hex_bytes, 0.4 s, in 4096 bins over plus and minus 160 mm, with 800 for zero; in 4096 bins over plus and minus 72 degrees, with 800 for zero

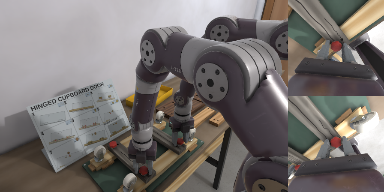R 145 571 642, 0 100 0, 97 0 26, 41. L -18 570 489, 0 100 -1, 99 0 -14, 41. Base. Camera 636, -1 47 88, 100 3 0

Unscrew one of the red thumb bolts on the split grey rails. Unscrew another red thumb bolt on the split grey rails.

800800800800801D908FD7F77FB7FF8097F9D908FD800800800
